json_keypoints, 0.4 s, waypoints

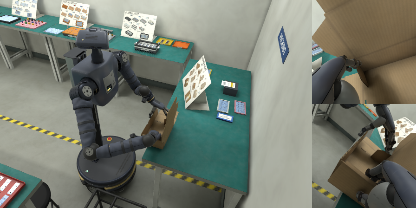R 478 -139 846, 0 19 -98, -6 98 19, 3, tips 17 39 122, 25 58 125, 5 57 124, -12 59 120, -27 58 110. L 456 61 875, 15 -21 -97, -97 -20 -11, 96, tips 16 22 117, 21 -115 120, 4 -116 119, -13 -116 117, -28 -111 97. Base. Camera 773 -1026 1956, -23 73 -65, 94 34 5
{"right": {"points": [478.6, -162.5, 963.7, 479.0, -150.7, 843.8, 477.7, -128.2, 848.2], "thumb": [17.4, 39.5, 122.4], "index": [24.8, 57.6, 125.1], "middle": [5.1, 57.3, 124.3], "ring": [-12.2, 58.6, 119.9], "little": [-27.2, 57.6, 109.9]}, "left": {"points": [437.8, 86.6, 990.5, 399.8, 49.8, 868.2, 512.7, 73.0, 881.0], "thumb": [15.7, 21.5, 117.3], "index": [20.7, -115.1, 120.0], "middle": [4.0, -116.1, 119.3], "ring": [-12.5, -115.8, 116.5], "little": [-27.8, -111.5, 97.2]}, "base": [0.0, 0.0, 0.000]}

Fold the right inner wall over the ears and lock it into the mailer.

{"right": {"points": [478.3, -138.0, 950.1, 479.5, -147.5, 830.0, 478.4, -127.5, 830.1], "thumb": [17.9, 71.1, 105.5], "index": [19.3, 36.2, 115.5], "middle": [5.0, 47.4, 119.3], "ring": [-12.2, 57.8, 119.6], "little": [-25.9, 54.1, 108.9]}, "left": {"points": [441.4, 87.4, 985.8, 400.5, 50.2, 864.5, 513.7, 73.4, 874.7], "thumb": [15.8, 21.6, 117.2], "index": [21.6, -118.6, 118.0], "middle": [3.0, -112.7, 121.1], "ring": [-12.4, -115.1, 116.7], "little": [-28.6, -112.7, 95.8]}, "base": [0.0, 0.0, -0.001]}
